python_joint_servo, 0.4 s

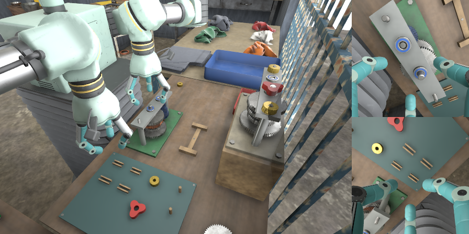R joints 112 57 -94 132 -109 114 30, 353 -250 152, 0 0 -100, -99 -12 0, 44, tips 0 -30 146, 26 15 146, -26 15 146. L joints 98 7 -79 114 -119 121 65, 349 -38 148, 0 0 -100, 100 -3 0, 78, tips 0 47 146, 40 -24 146, -40 -23 146. Torso joints 260. Base. Camera 620 -465 494, -29 69 -66, 93 37 -2
right.servo_j([1.952, 1.001, -1.635, 2.304, -1.909, 1.988, 0.529])
right.gripper.move(0.044)
right.move_thumb(0.000, -0.030, 0.146)
right.move_index(0.026, 0.015, 0.146)
right.move_middle(-0.026, 0.015, 0.146)
left.servo_j([1.717, 0.126, -1.382, 1.984, -2.077, 2.105, 1.132])
left.gripper.move(0.078)
left.move_thumb(0.000, 0.047, 0.146)
left.move_index(0.040, -0.024, 0.146)
left.move_middle(-0.040, -0.023, 0.146)
torso.move(0.260)
base.move(0.000, 0.000, 0.000)

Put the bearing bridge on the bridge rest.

right.move_thumb(0.000, -0.029, 0.146)
right.move_index(0.025, 0.015, 0.146)
left.servo_j([1.655, 0.126, -1.431, 2.010, -2.130, 2.062, 1.167])
left.gripper.move(0.076)
left.move_thumb(0.000, 0.045, 0.146)
left.move_index(0.039, -0.023, 0.146)
left.move_middle(-0.039, -0.022, 0.146)
